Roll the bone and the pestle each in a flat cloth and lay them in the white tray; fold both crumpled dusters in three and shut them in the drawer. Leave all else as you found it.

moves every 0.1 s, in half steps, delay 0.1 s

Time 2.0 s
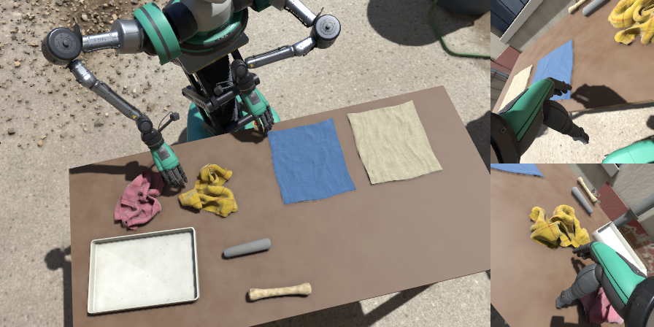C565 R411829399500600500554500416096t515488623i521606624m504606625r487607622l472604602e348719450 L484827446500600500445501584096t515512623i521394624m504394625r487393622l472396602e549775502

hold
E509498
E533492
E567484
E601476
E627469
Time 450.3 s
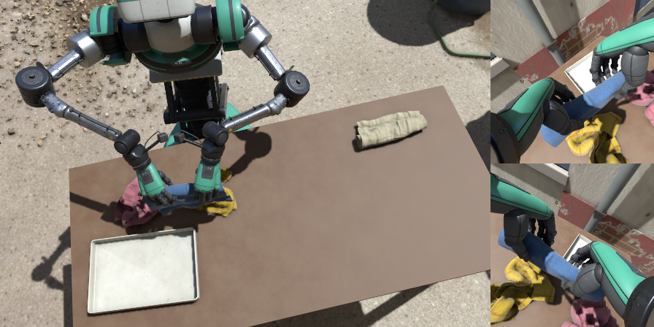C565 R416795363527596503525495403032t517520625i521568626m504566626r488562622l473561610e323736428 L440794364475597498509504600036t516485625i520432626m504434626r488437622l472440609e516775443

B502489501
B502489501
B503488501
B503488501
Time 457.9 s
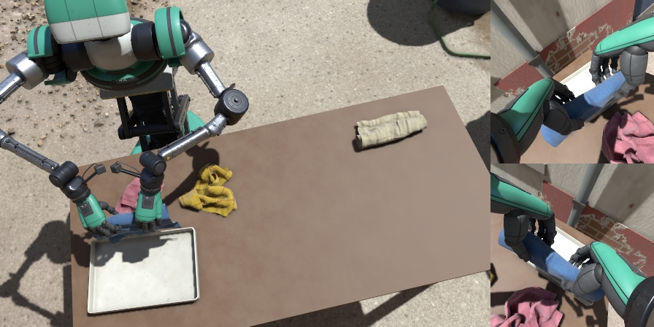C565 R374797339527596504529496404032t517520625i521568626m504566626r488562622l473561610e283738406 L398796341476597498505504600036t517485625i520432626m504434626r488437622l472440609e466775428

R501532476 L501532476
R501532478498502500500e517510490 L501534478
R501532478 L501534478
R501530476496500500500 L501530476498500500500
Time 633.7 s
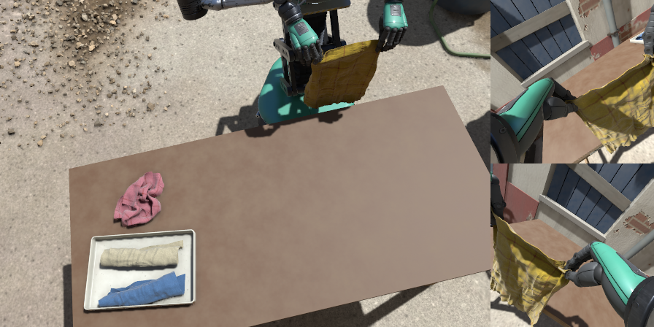C565 R537766465529592475534466412000t517540625i525552626m509550627r487547622l473549609e434750520 L591766476484593466494534594000t516452624i524446627m505449626r487453622l472452610e670762549

R500500500 L500500500500500500500
hold
hold
hold
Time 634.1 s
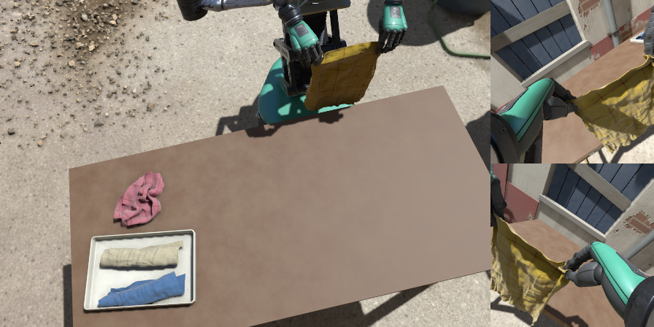C565 R537767465529592475534465412000t517540625i525552626m509550627r487547622l473549609e434751521 L591767475484593466494534594000t516452624i524446627m505449626r487453622l472452610e670762549

hold
hold
hold
hold
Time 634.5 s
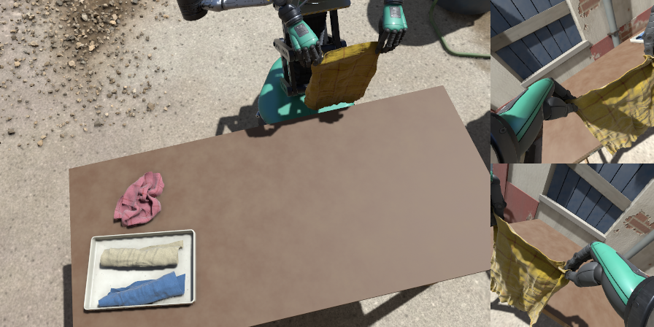C565 R537767465529592475533466412000t517540625i525552626m509550627r487547622l473549609e434751521 L591767475484592465494534594000t516452624i524446627m505449626r487453622l472452610e670762549

hold
hold
E502500
E515498
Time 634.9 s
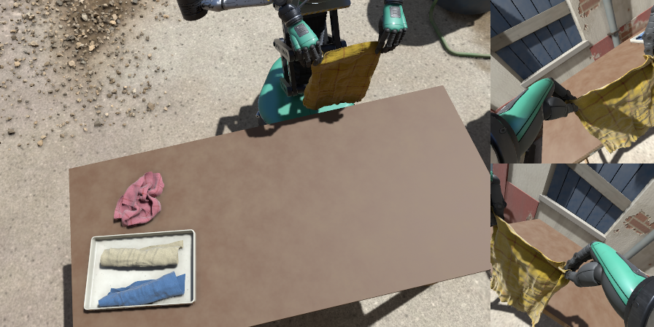C565 R537767465529592475533466412000t517540625i525552626m509550627r487547622l473549609e434751521 L591767475484592466494534594000t516452624i524446627m505450626r487453622l472452610e670762549

E541493
E575486
E608479
E635474
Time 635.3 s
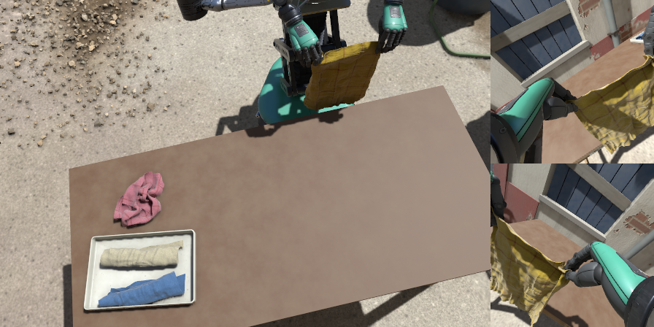C565 R537767465529592475533466412000t517540625i525552626m509550627r487547622l473549609e434751521 L591767475484593466494534594000t516452624i524446627m505449626r487453622l472452610e670762549

E652470
E659469
E653470
E635474
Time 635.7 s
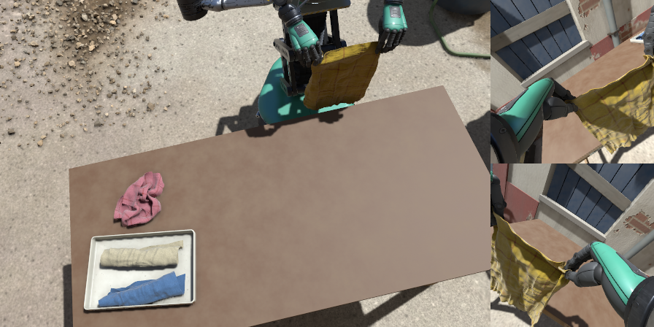C565 R537767465529592475533466412000t517540625i525552626m509550627r487547622l473549609e434751521 L591767475484593466494534594000t516452624i524446627m505449626r487453622l472452610e670762549

E607479
E572486
hold
hold
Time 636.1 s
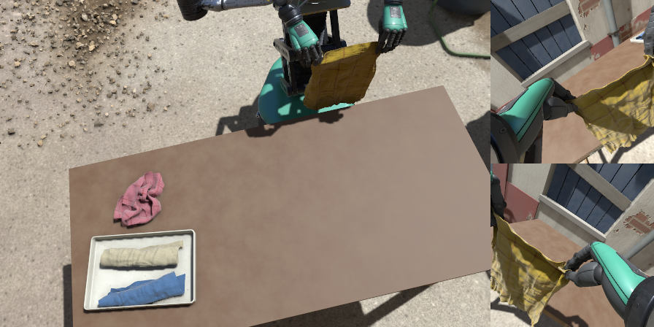C565 R537767465529592475533466412000t517540625i525552626m509550627r487547622l473549609e434751521 L591767475484593466494534594000t516452624i524446627m505449626r487453622l472452610e670762549

hold
hold
hold
hold
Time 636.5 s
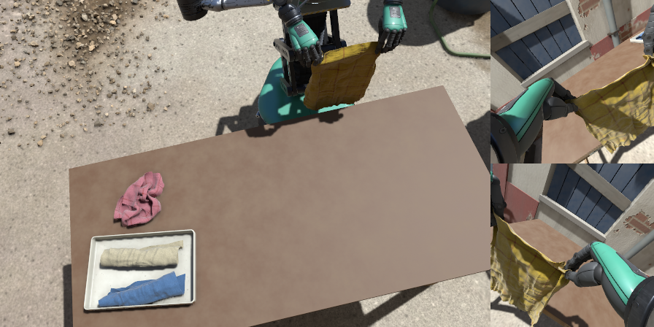C565 R537767465529592475533466412000t517540625i525552626m509550627r487547622l473549609e434751521 L591767475484593466494534594000t516452624i524446627m505449626r487453622l472452610e670762549

hold
hold
hold
hold
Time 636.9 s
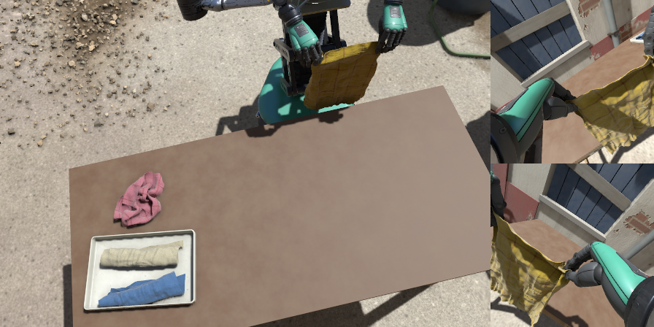C565 R537767465529592475533466412000t517540625i525552626m509550627r487547622l473549609e434751521 L591767475484593466494534594000t516452624i524445627m505450626r487453622l472452610e670762549

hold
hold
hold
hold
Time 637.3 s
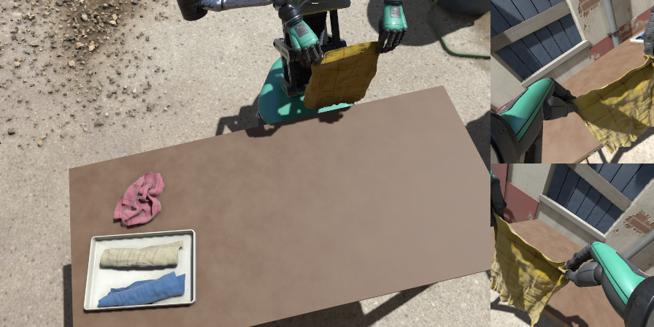C565 R537767465529592475533466412000t517540625i525552626m509550627r487547622l473549609e434751521 L591767475484593466494534594000t516452624i524445627m505450626r487453622l472452610e670762549

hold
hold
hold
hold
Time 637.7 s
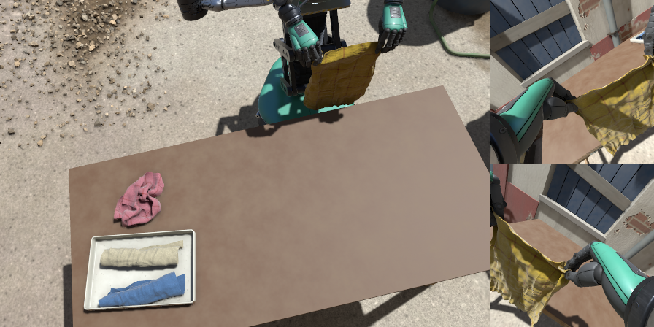C565 R537767465529592475533466412000t517540625i525552626m509550627r487547622l473549609e434751521 L591767475484593466494534594000t516452624i524445627m505449626r487453622l472452610e670762549

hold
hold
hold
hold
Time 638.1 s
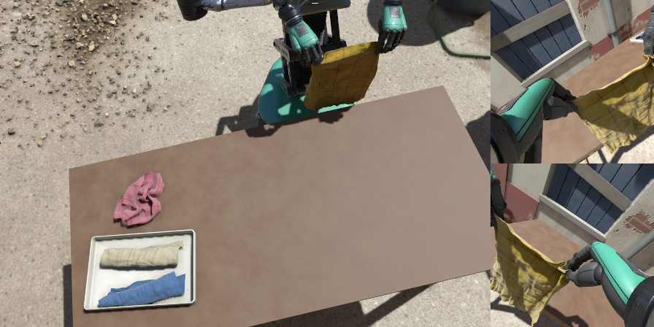C565 R537767465529592475533466412000t517540625i525552626m509550627r487547622l473549609e434751521 L591767475484593466494534594000t516452624i524445627m505449626r487453622l472452610e670762549

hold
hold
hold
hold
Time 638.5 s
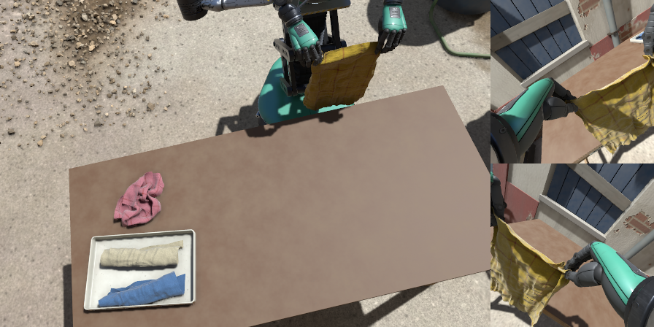C565 R537767465529592475533466412000t517540625i525552626m509550627r487547622l473549609e434751521 L591767475484593466494534594000t516452624i524445627m505450626r487453622l472452610e670762549

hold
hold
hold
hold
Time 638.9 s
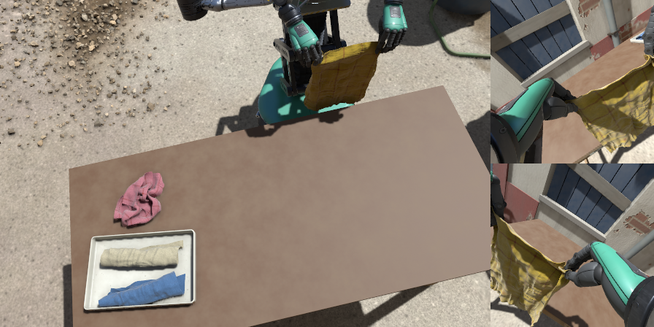C565 R537767465529592475533466412000t517540625i525552626m509550627r487547622l473549609e434751521 L591767475484592466494534594000t516452624i524445627m505450626r487453622l472452610e670762549

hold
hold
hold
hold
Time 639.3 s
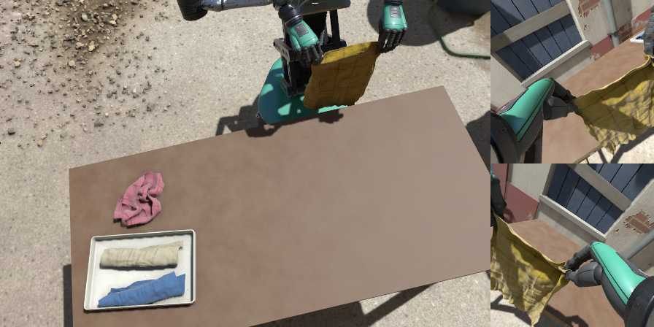C565 R537767465529592475533466412000t517540625i525552626m509550627r487547622l473549609e434751521 L591767475484593466494534594000t516452624i524445627m505450626r487453622l472452610e670762549

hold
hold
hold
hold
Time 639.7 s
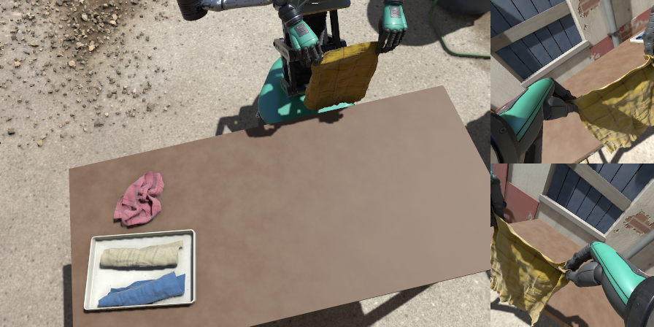C565 R537767465529592475533466412000t517540625i525552626m509550627r487547622l473549609e434751521 L591767475484593466494534594000t516452624i524445627m505450626r487453622l472452610e670762549

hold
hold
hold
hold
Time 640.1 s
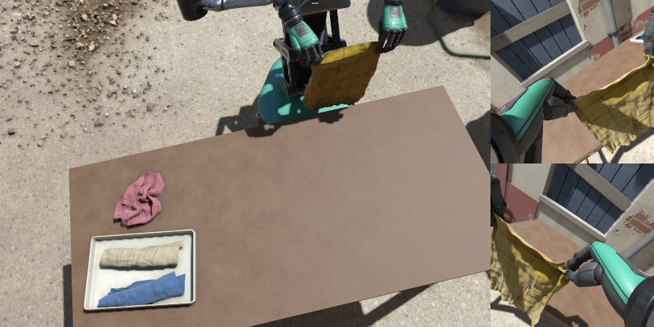C565 R537767465529592475533466412000t517540625i525552626m509550627r487547622l473549609e434751521 L591767475484593466494534594000t516452624i524445627m505450626r487453622l472452610e670762549

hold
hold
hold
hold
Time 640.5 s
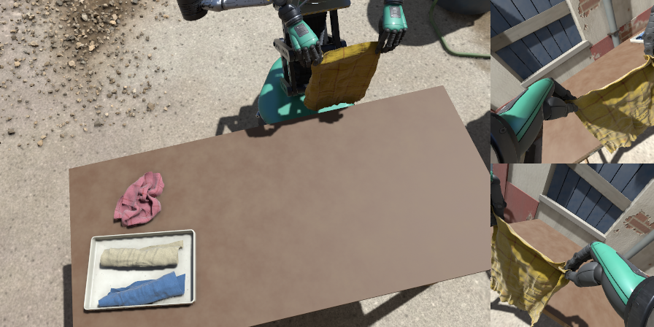C565 R537767465529592475533466412000t517540625i525552626m509550627r487547622l473549609e434751521 L591767475484593466494534594000t516452624i524445627m505450626r487453622l472452610e670762549

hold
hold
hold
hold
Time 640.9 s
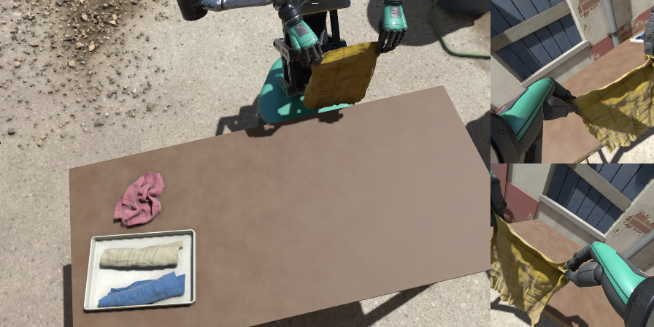C565 R537767465529592475533466412000t517540625i525552626m509550627r487547622l473549609e434751521 L591767475484593466494534594000t516452624i524445627m505450626r487453622l472452610e670762549

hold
E499500
E487503
E462509
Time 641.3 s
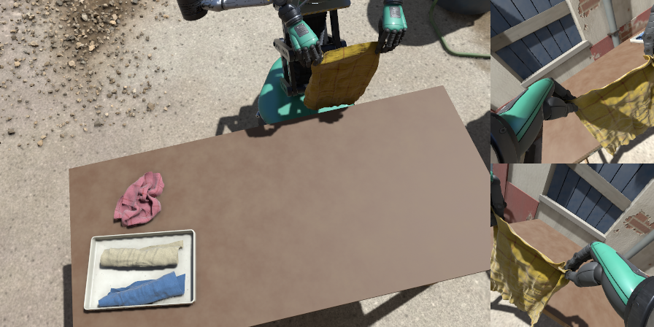C565 R537767465529592475533466412000t517540625i525552626m509550627r487547622l473549609e434751521 L591767475484593466494534594000t516452624i524445627m505450626r487453622l472452610e670762549

E429516
E395523
E367529
E349534
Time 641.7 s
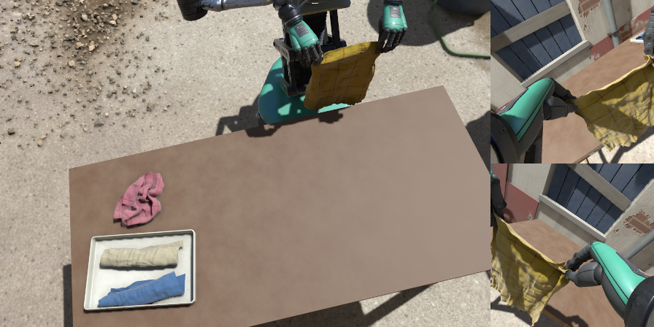C565 R537767465529592475533466412000t517540625i525552626m509550627r487547622l473549609e434751521 L591767475484592465494534594000t516452624i524445627m505450626r487453622l472452610e670762549

E342535
E346534
E362531
E389525
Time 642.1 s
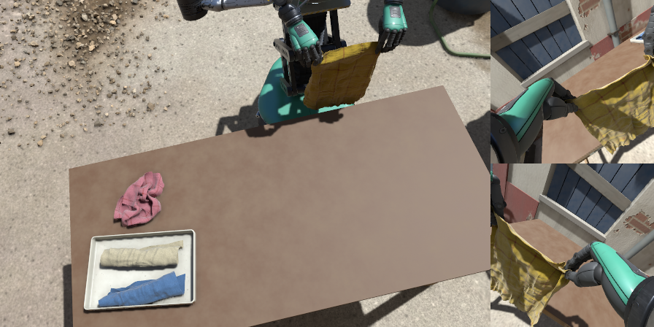C565 R537767465529592475533466412000t517540625i525552626m509550627r487547622l473549609e434751521 L591767475484593466494534594000t516451624i524445627m505451625r487453622l472452610e670762549

E424517
hold
hold
hold
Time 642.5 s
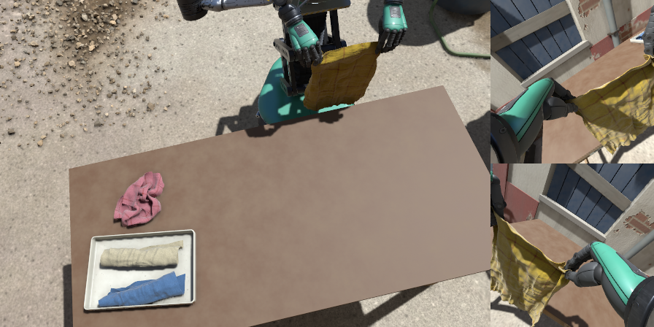C565 R537767465529592475533466412000t517540625i525552626m509550627r487547622l473549609e434751521 L591767475484593466494534594000t516451624i524445627m505450626r487453622l472452610e670762549

hold
hold
hold
hold
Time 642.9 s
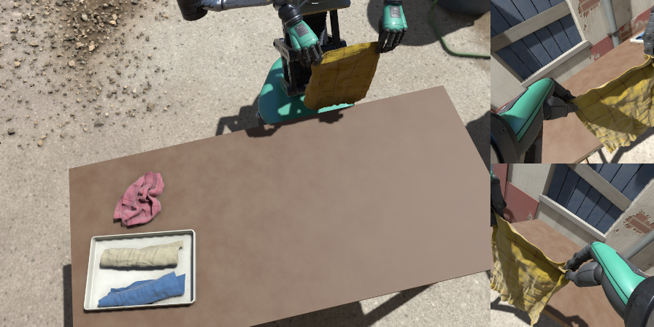C565 R537767465529592475533466412000t517540625i525552626m509550627r487547622l473549609e434751521 L591767475484593466494534594000t516451624i524445627m505450626r487453622l472452610e670762549

hold
hold
hold
hold
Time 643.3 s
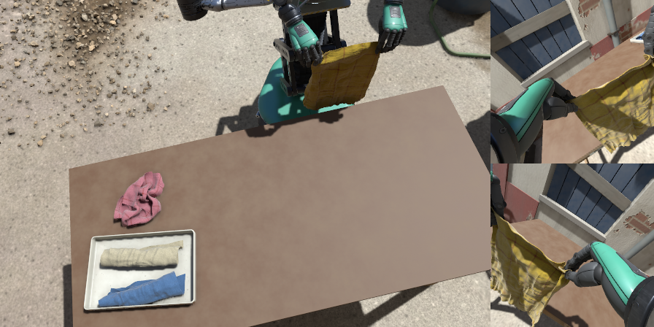C565 R537767465529592475533466412000t517540625i525552626m509550627r487547622l473549609e434751521 L591767475484593466494534594000t516451624i524445627m505450626r487453622l472452610e670762549

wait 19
Lt502474487i496522491m500509495
Lt502478490i496520492m499508496
Lt502481492i497518493m499507497
Lt502483493i499518493m500506497
Lt503485494i500517494m501505497
